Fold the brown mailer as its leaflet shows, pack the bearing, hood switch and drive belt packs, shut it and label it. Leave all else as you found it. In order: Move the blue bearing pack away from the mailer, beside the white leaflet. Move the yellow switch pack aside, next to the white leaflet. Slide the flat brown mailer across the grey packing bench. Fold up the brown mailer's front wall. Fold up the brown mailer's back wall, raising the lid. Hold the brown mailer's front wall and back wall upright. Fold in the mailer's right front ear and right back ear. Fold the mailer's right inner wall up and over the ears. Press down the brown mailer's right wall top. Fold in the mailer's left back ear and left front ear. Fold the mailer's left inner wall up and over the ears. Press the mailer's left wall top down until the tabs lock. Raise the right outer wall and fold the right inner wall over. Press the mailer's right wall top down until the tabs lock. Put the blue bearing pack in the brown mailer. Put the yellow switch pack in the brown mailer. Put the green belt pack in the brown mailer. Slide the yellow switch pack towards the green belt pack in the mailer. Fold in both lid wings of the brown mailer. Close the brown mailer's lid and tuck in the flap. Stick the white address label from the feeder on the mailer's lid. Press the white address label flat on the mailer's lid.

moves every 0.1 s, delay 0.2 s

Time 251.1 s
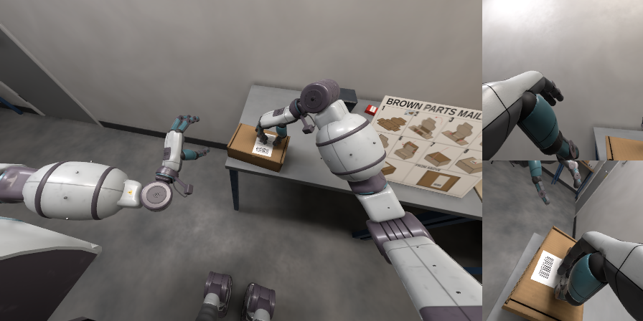C557 R528626354506600500408505539022t521536653i530576653m506580654e606619266 L461611350548543576530574439097t521501653i530384655m505384654e340563281

R496505484i500505502
R495505483i500506502m500501501
R496505484i500506502m500501501
R497505490i500506502
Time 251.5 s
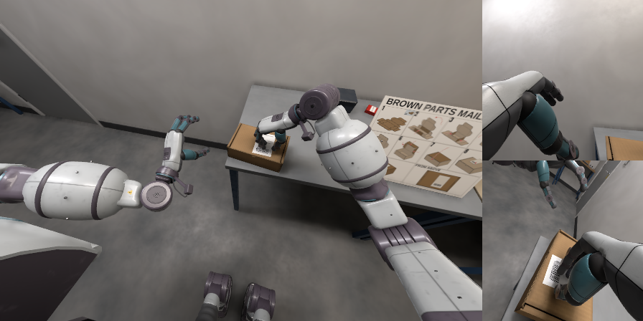C557 R526626348506600500408505539022t521536653i530577654m506580654e608621262 L461611350548543576530574439097t521501653i530384655m505384654e340563281

Ri501506501
Ri501506501
hold
Ri500507502m499500501
hold
R500503499t500498501i500509502m499503501
R500495499t500494500i501513501m500507500
R500483499t500491500i501517500m500511500
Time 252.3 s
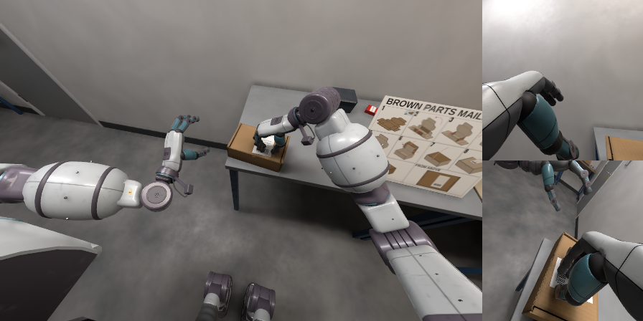C557 R525626345506600500408505538023t521536653i530579655m505580655e608622260 L461611350548543576530574439097t521501653i530384655m505384654e340563281

R504469496500500500500t500490500i500512499m501511499
R512463491500502501500t500489500m501510499
R527472480499505502500t501489500i499505500m501509500
R541485470498508503500t501489500i500506500m500509500e528499466
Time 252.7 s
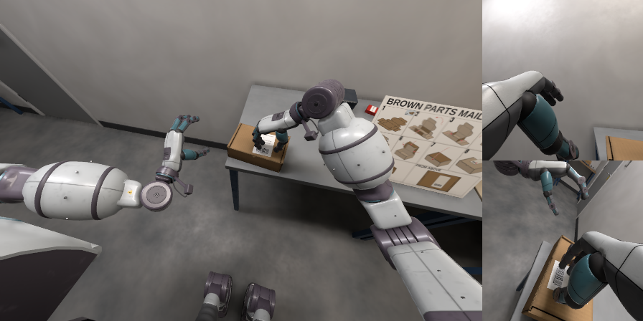C557 R526619344506600500408506538045t521527653i531595655m505591655e609619263 L461611349548543576530574439097t521501653i530384655m505384654e340563281

R549493464497510503500t500489500i500508500m500510500e533501452
R552494461497510503500t500489500i500510500m500511500e535498445
R553495461497510503500t500488500i500511500m500511500e536494440
R553495461498510503500t500488500i500511500m500511500e534490437
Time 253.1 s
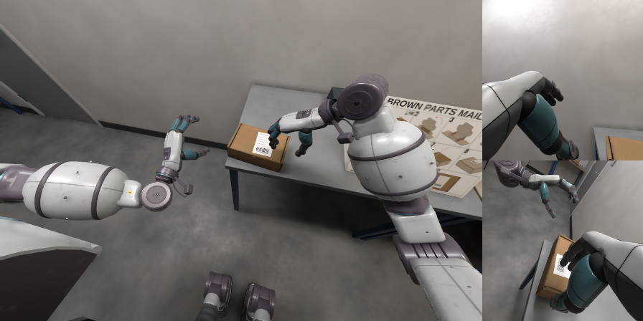C557 R541611332502600498412503548068t521514653i530603655m506603654e620618251 L461611350548543576530574439097t521501653i530384655m505384654e340563281

R553495461497510503500t500492500m500507500e532487434
R550495463497510503500e527485437
R531498477e516489460
R511500492
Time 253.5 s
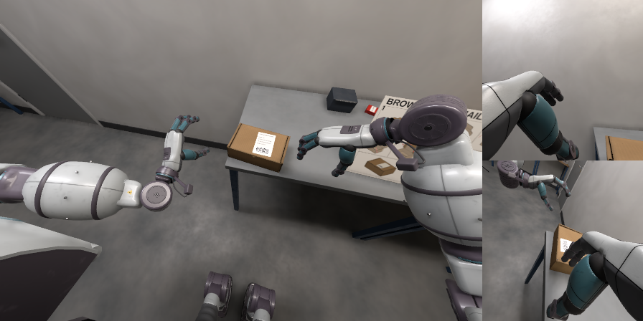C557 R563608316496600495420500560096t521500653i530616655m506616655e635614224 L461611350548543576530574439097t521501653i530384655m505384654e340563281

hold
hold
hold
hold
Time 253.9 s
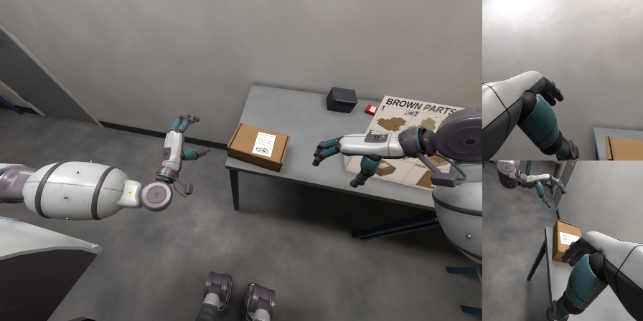C557 R571607310494600494423500564098t521499653i530617655m506617655e639611213 L461611350548543576530574439097t521501653i530384655m505384654e340563281

hold
hold
hold
hold
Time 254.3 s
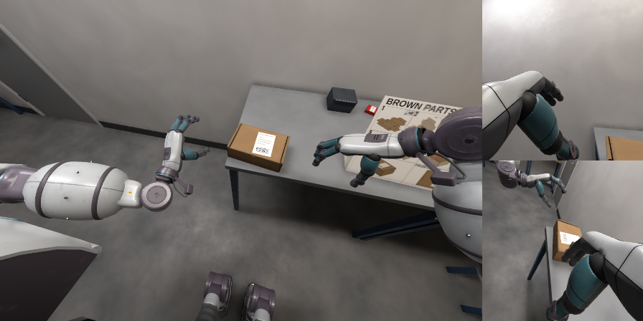C557 R571607310495600493423500564098t521499653i530617655m506617655e639611214 L461611350548543576530574439097t521501653i530383655m505384654e340563281

hold
hold
hold
hold
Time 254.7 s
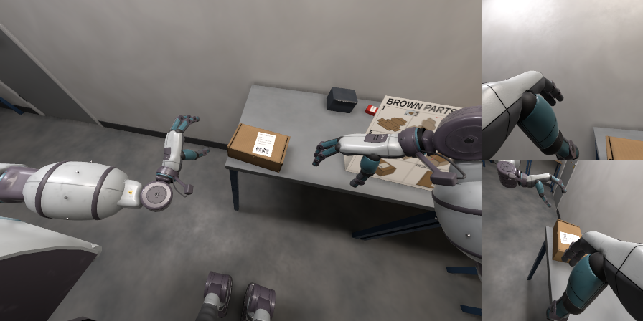C557 R571607310495600493423500564098t521499653i530617655m506617655e639611214 L461611350548543576530574439097t521501653i530383655m505384654e340563281

hold
hold
hold
hold
